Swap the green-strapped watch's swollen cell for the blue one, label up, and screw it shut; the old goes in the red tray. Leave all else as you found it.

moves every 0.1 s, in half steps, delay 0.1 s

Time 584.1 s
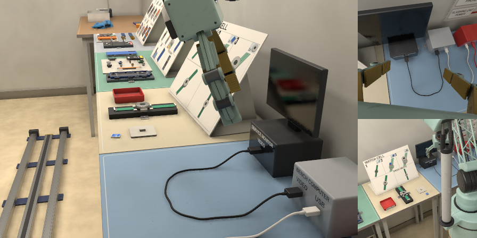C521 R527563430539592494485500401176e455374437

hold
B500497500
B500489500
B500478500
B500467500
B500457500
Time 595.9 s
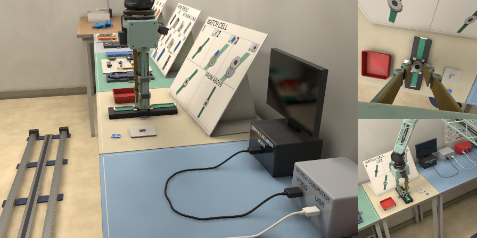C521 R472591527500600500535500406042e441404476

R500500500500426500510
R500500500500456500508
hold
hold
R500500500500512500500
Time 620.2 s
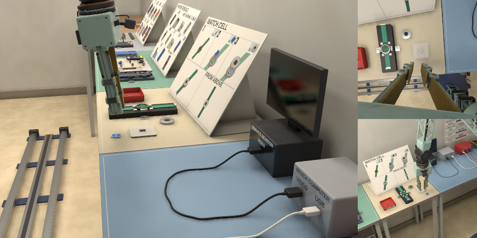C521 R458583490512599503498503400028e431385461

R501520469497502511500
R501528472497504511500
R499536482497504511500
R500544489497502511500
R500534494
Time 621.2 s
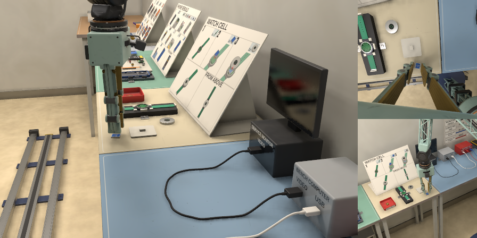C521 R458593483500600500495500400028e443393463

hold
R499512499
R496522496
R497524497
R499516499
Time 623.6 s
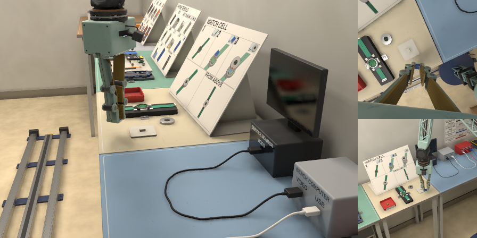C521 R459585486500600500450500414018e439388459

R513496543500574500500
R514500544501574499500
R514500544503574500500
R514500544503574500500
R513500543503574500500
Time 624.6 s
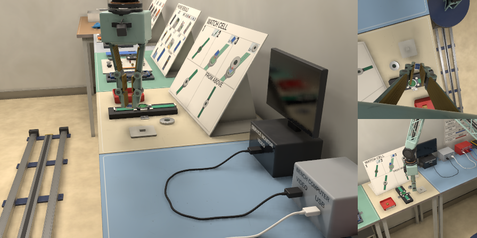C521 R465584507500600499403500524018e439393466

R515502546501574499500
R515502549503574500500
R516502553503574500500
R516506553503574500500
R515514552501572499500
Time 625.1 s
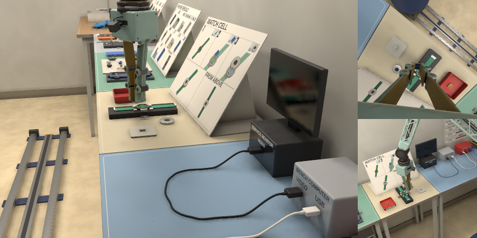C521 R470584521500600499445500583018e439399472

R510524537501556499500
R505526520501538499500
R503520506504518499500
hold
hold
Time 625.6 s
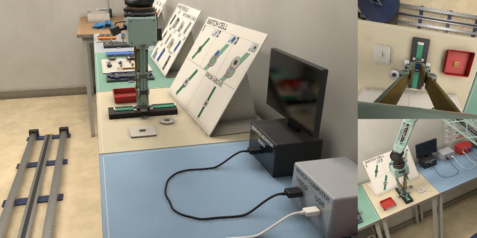C521 R472590528500600499479501598018e441404476

hold
hold
R500502500
R500504500
R500506500
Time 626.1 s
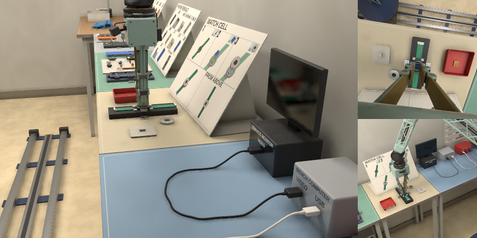C521 R472590528500600500479500598018e441403476

R500506500
R500506500
R500506500
R500506500
hold
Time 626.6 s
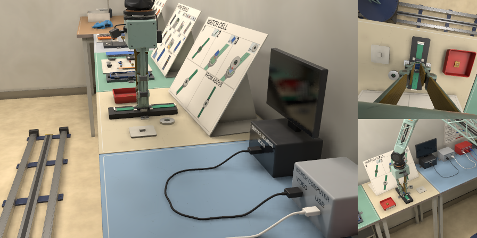C521 R472591528500600500479500598018e441404476

R500504500
hold
hold
R500500500
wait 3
R500500500500500500510
R500500500500500500508
hold
hold
R501494499500496500500
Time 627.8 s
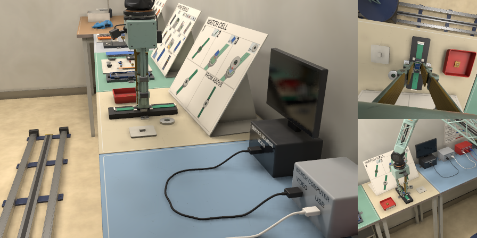C521 R472591528500600500479500598028e441405476

R503480497500488500500
R509470492500472500527
R518470484500452500500
R526480476499436501500
R531490469497430500500
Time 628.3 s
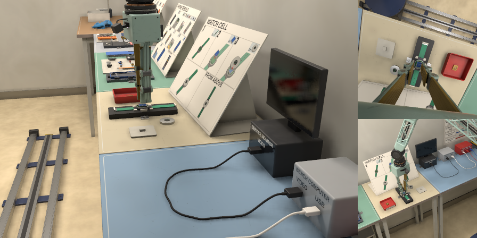C521 R475586525500600501454499589033e442400472

R534498469499430499500
R531500469500432500500
R532500470500432500500
R532498470499430499500
R529500470499430499500
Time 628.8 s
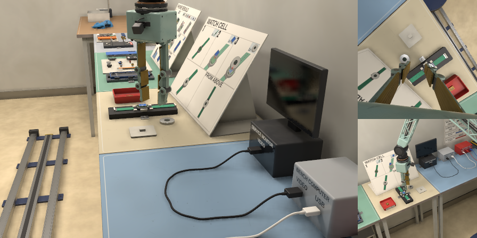C521 R482585518499600500414499551054e447399468

R531502469499432499500
R529506470500432500500
R525514474500430500500
R521524478499432499500
R513534488499442499500
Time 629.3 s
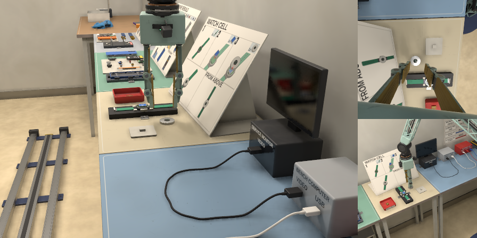C521 R489586510499600501401499489054e453400464

R506534495499458499500
R503522497499478499500
hold
R499498499501500499500
R500500500
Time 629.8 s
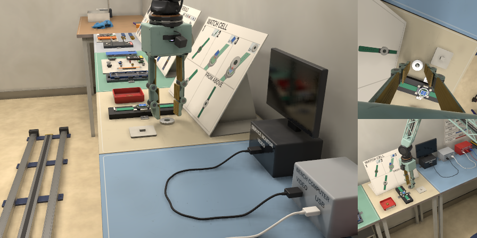C521 R491592508500600500409500458054e456404465

hold
hold
hold
R500512500
R500524500
R500528500
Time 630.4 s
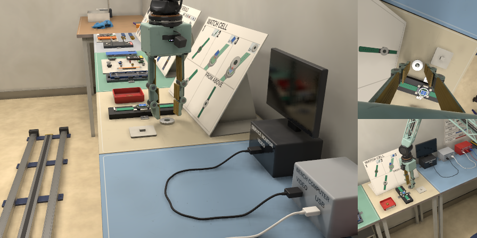C521 R491594508500600500409500459054e457405466

R500518500
R500508500
hold
hold
R499500499500500500484
hold
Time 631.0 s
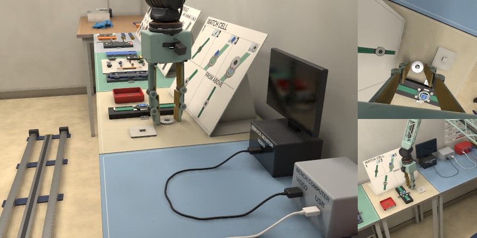C521 R491597508500600500409500459054e457407467

R500500500
hold
hold
R500500500500500500493
R500500500500500500504
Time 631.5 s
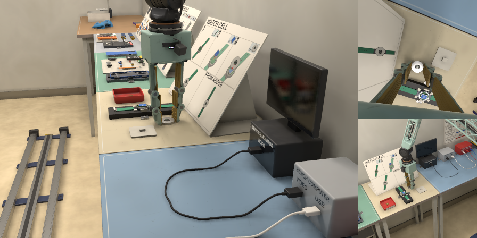C521 R491597508500600500409500459042e457407467

hold
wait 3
R500478500500492500500
R499456501500480500500
R494444505500454500500
R490454512499432501500
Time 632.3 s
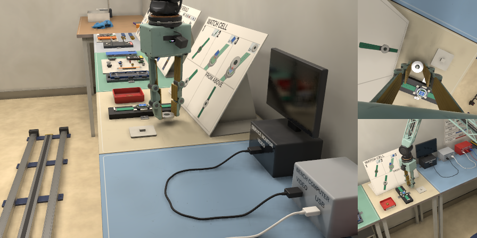C521 R491590509500600501417501444042e454402464

R481468521499418501500
R472480526499414501500
R466492531500414500500
R465498535500414500500
R463502537500412500500
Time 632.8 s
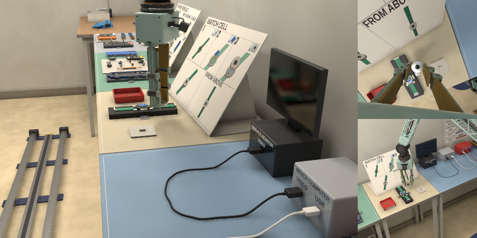C521 R484585516500600500479500402042e448399467

R462502538501414501500
R460502540501412501500
R459506541501412501500
R463520537501416501500
R471530527501428501500
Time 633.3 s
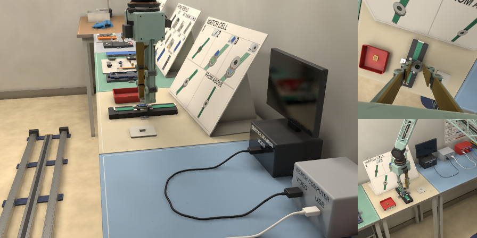C521 R474587526500600499555499416042e441402474

R484528515503456500500
R494520505503482500500
hold
R503504500
hold
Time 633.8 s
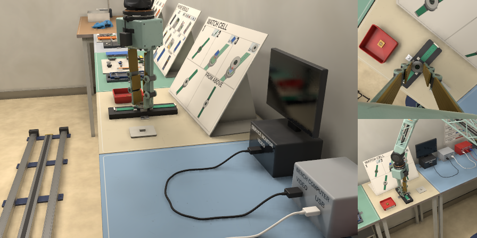C521 R472591528500600500571500429042e441404477

hold
R500502500501534501500
R500502500501568501500
R500502500500586500500
R500502500500586500500
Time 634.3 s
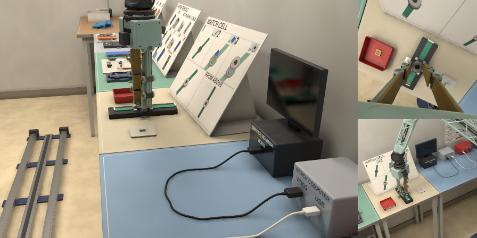C521 R472591528500600500546500411042e441405476

R500502500500586500500
R500502500501586501500
R500502500500586500500
R500502500500586500500
R500502500500584500500
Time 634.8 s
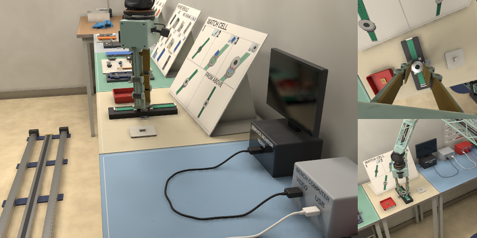C521 R472591528500600500463500407042e441405477

R500502500500584500500
R500502500500586500500
R500502500500584500500
R500502500500584500500
R500502500500584500500
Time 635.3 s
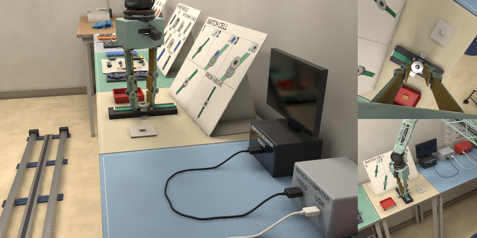C521 R472591528500600500412500452042e441405477

R500502500500584500500
R500502500500584500500
R500502500500584500500
R500502500500584500500
R500502500500584500500
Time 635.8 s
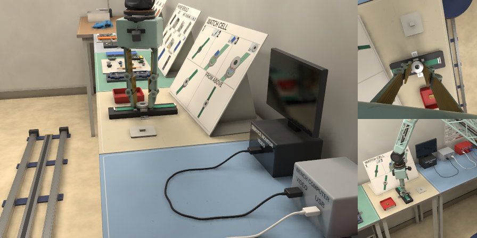C521 R472591528500600500403500526042e441405477

R500502500500584500500
R500502500500584500500
R500502500500584500500
R500502500500584500500
R500502500500584500500
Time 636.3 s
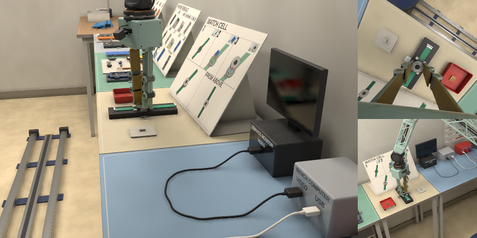C521 R472591528500600500449500586042e441405477

R500502500500584500500
R500502500500584500500
R500502500500584500500
R500502500501584501500
R500502500501584501500
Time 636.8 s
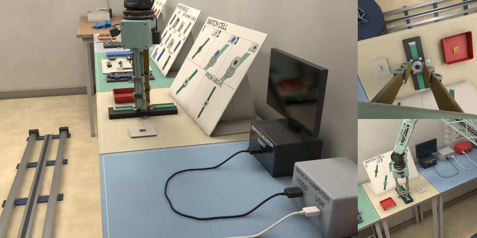C521 R472591528500600500522500598042e441405477

R500502500500584500500
R499502501499584501500
R499502501499584501500
R500502500500584500500
R500502500500584500500
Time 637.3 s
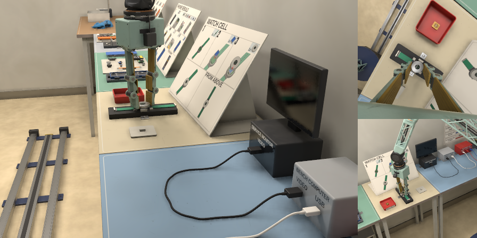C521 R472591528500600500584500555042e441405477

R500502500501584501500
R500502500500586500500
R500502500500586500500
R499502501499574501510
R500502500500542500508
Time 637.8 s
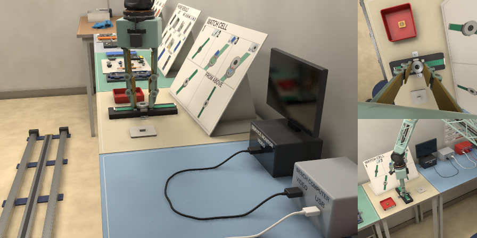C521 R472591528500600500597500476042e441405477

hold
R500500500500500500500
R501500501500490500500
R500500500500460500500
R500498500500430500500
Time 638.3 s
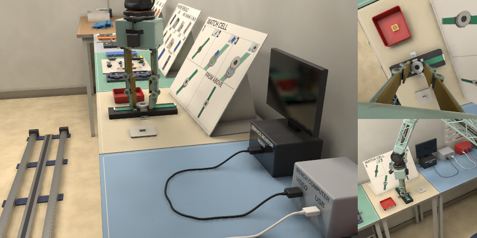C521 R472592528500600500597500475051e441405477

R500496500500418500500
R500498500500416500500
R500500500500416500500
R500500500500416500500
R500500500500416500500
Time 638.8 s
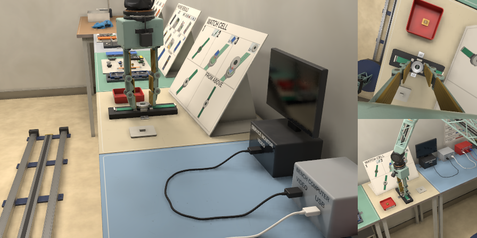C521 R472591528500600500588500547051e441405477

R500500500500416500500
R500500500500418500500
R500500500500418500500
R500500500500418500500
R500500500500416500500
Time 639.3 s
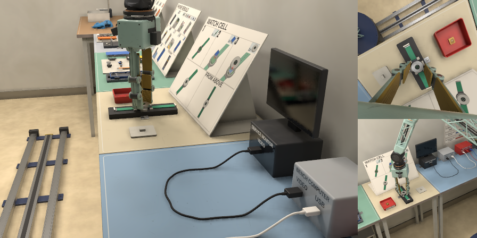C521 R472591528500600500532500595051e441405477

R500500500500416500500
R500500500500416500500
R500500500500418500500
R500500500500418500500
R500500500500416500500
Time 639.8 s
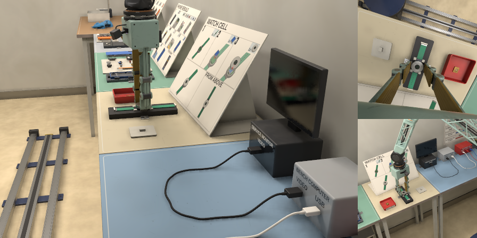C521 R472591528500600500451500587051e441405477

R500500500500416500500
R500500500500418500500
R500500500500418500500
R500500500500416500500
R500500500500416500500
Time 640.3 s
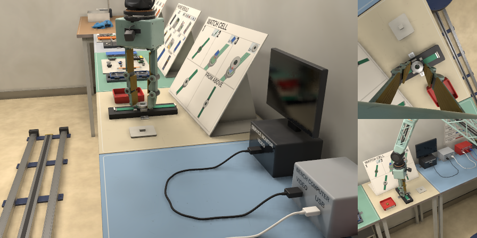C521 R472591528500600500404500529051e441405477

R500500500500418500500
R500500500500422500500
R500502500500448500500
R500500500500478500500
hold
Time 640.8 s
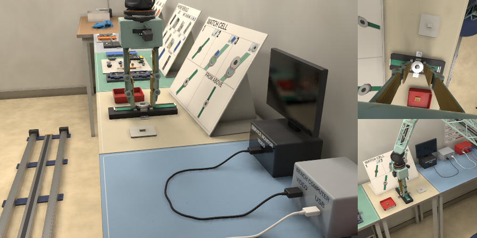C521 R472591528499600500403499476051e441405477

R500500500500502500488
hold
hold
hold
R500500500500500500492
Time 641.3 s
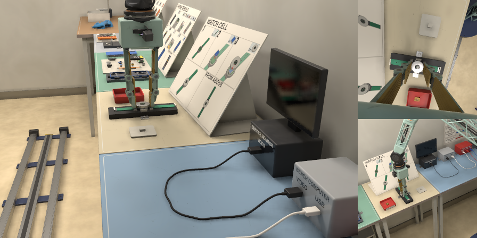C521 R472591528499600500403499476043e441405477

hold
R500500500500504500500
R500500500500530500504
R500500500500562500500
R500500500500580500500
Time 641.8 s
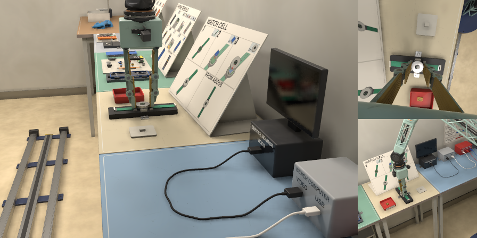C521 R472591528500600500400500498043e441405477

R500500500500584500500
R500500500500582500500
R500500500500582500500
R500500500500582500500
R500500500500584500500
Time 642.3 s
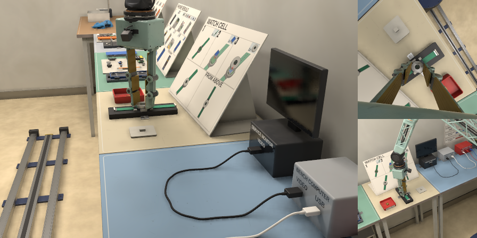C521 R472591528500600500426500567043e441405477

R500500500500584500500
R500500500500584500500
R499500501500584500500
R499500501500584500500
R500500500500582500500
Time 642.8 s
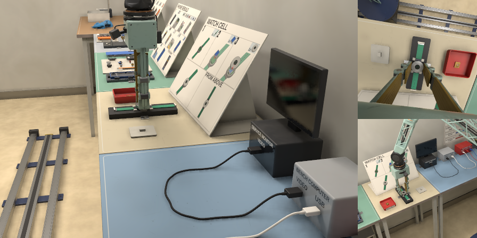C521 R472591528500600500492500600043e441405477

R500500500500582500500
R500500500500584500500
R500500500500584500500
R500500500500582500500
R500500500500584500500
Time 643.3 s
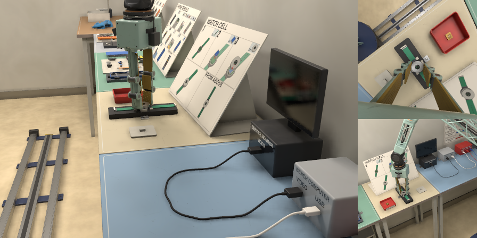C521 R472591528500600500557500582043e441405477

R500500500500584500500
R500500500500584500500
R500500500501582501500
R500500500501582501500
R501500501500582500500
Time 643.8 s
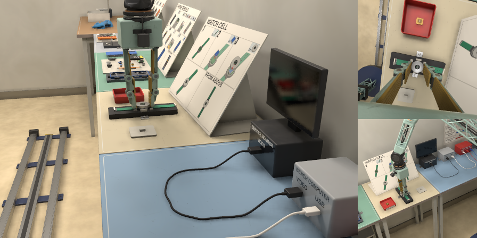C521 R472591527500600500599500513043e441405477

R501500501499584501510
R499500501500562500508
R500500500500530500500
hold
hold
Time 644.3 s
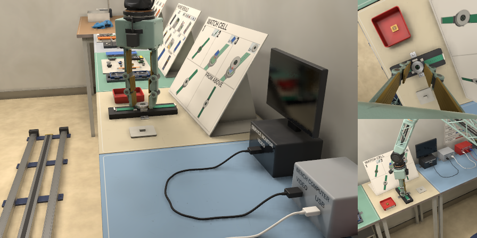C521 R472591528500600500595500470051e441405477

hold
R499500501500494500500
R500500500500466500500
R500500500500436500500
R500500500500420500500
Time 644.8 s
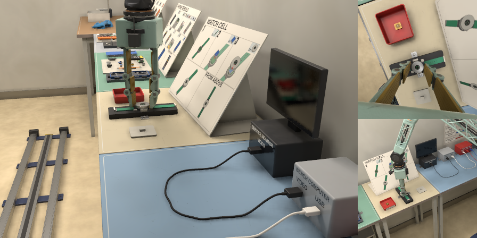C521 R472591528500600500600500493051e441405477

R500500500500416500500
R500500500500416500500
R500500500500416500500
R500500500500418500500
R500500500500418500500
